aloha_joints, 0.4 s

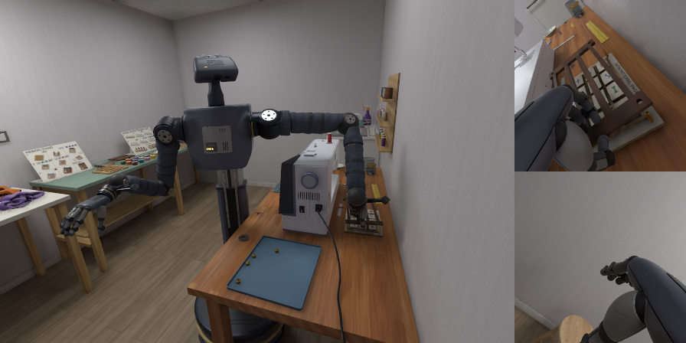R joints -20 18 28 132 23 -50 4, 449 -410 234, 52 -11 -85, 83 -17 53, 96, tips 15 -12 123, 21 106 124, 4 106 125, -13 107 122, -28 104 102. L joints 51 89 -107 94 -109 76 -1, 152 620 51, -6 12 -99, 94 -32 -9, 10, tips 19 -29 107, 18 -63 109, 6 -45 63, -10 -43 56, -22 -42 51. Torso joints 750. Base. Camera 1161 228 644, -95 -6 -30, -4 100 -7
[0.891, 1.561, -1.872, 1.646, -1.898, 1.323, -0.021, 0.11, 0.019, -0.029, 0.107, 0.018, -0.063, 0.109, 0.006, -0.045, 0.063, -0.010, -0.043, 0.056, -0.022, -0.042, 0.051, -0.342, 0.308, 0.487, 2.304, 0.409, -0.871, 0.068, 1.00, 0.015, -0.012, 0.123, 0.021, 0.106, 0.124, 0.004, 0.106, 0.125, -0.013, 0.107, 0.122, -0.028, 0.104, 0.102, 0.750, 0.000, 0.000, 0.000]

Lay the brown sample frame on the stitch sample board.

[0.882, 1.557, -1.876, 1.650, -1.922, 1.307, -0.031, 0.00, 0.020, -0.044, 0.099, 0.021, -0.045, 0.098, 0.006, -0.045, 0.063, -0.010, -0.044, 0.056, -0.021, -0.041, 0.052, -0.341, 0.308, 0.487, 2.303, 0.408, -0.871, 0.067, 1.00, 0.015, -0.012, 0.123, 0.021, 0.106, 0.124, 0.004, 0.106, 0.125, -0.013, 0.107, 0.122, -0.028, 0.104, 0.102, 0.750, 0.000, 0.000, 0.000]
